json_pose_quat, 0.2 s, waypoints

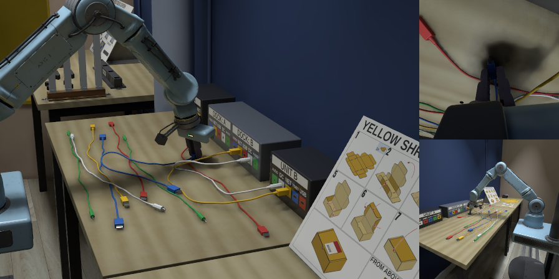R 640 96 24, 22 13 -97, 51 -86 0, 12. Base. Camera 126 -1444 608, 32 89 -32, 94 -34 0
{"arm": {"position": [0.640, 0.096, 0.024], "rotation": [0.032, -0.957, -0.260, -0.126], "gripper": 0.012}, "base": [0.000, 0.000, 0.000]}

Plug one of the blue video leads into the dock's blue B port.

{"arm": {"position": [0.635, 0.102, 0.026], "rotation": [0.031, -0.957, -0.259, -0.126], "gripper": 0.028}, "base": [0.000, -0.001, 0.000]}
